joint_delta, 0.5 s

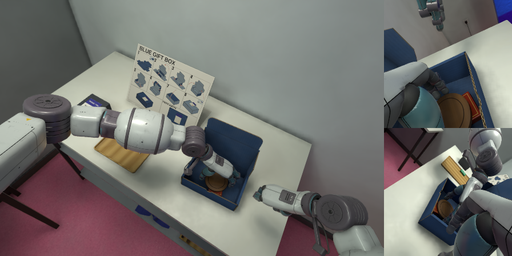R joints 59 58 -57 104 94 -59 -64, 634 -228 148, 25 2 -97, -3 100 1, 23, tips 21 28 153, 23 89 154, 8 54 93. L joints 75 33 -89 92 75 -40 -11, 660 -34 36, 1 -1 -100, -37 93 -1, 100, tips 22 4 153, 30 -117 155, 6 -117 154. Torso joints 552. Camera 264 -98 883, 53 28 -80, 54 -84 7

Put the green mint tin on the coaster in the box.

R500500500501500500500499t500501500i500500500m500500500 L513508508521502482513492t500493500i500504500m500504500
